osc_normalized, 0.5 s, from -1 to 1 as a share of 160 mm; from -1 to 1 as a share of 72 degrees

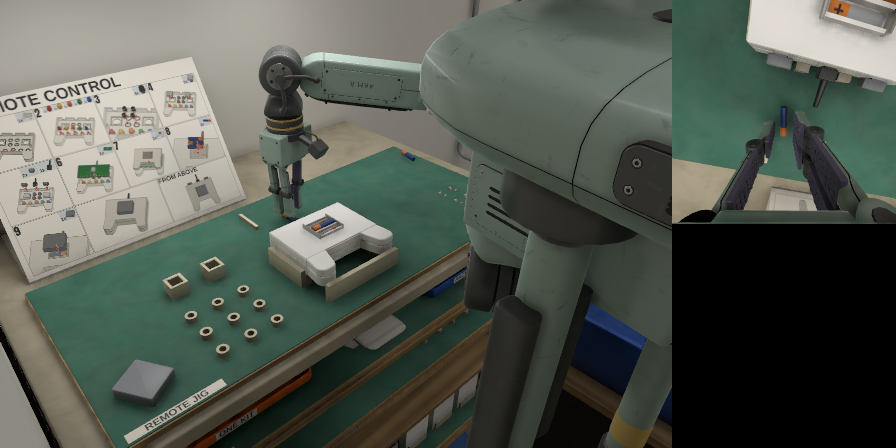R 702 46 52, 0 0 -100, -37 93 0, 23. Base. Camera -83 432 551, 72 -44 -53, -53 -85 -1

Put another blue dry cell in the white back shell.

[0.000, 0.000, -0.050, 0.000, 0.000, -0.006, 0.77, 0.000, 0.000, 0.000]
